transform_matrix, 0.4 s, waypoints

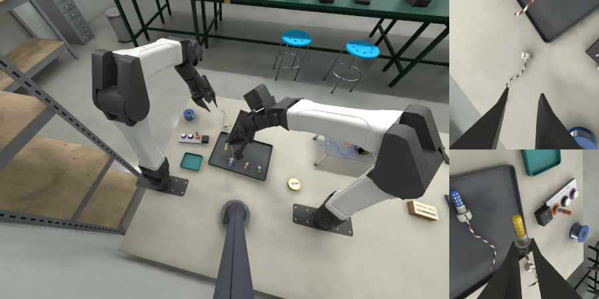R 236 74 105, 12 61 -78, 3 79 62, 16. L 372 172 127, 14 -39 -91, -54 74 -39, 33. Camera -95 15 629, 49 11 -86, 22 -97 0
right matrix: -0.993 0.035 0.116 0.236 0.099 0.786 0.610 0.074 -0.070 0.617 -0.784 0.105; gripper: 0.016
left matrix: -0.832 -0.539 0.135 0.372 -0.545 0.744 -0.386 0.172 0.107 -0.395 -0.913 0.127; gripper: 0.033

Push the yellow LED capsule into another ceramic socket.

right matrix: -0.992 0.049 0.115 0.227 0.090 0.919 0.384 0.093 -0.087 0.391 -0.916 0.070; gripper: 0.012
left matrix: -0.775 -0.629 0.053 0.383 -0.630 0.764 -0.138 0.183 0.046 -0.140 -0.989 0.090
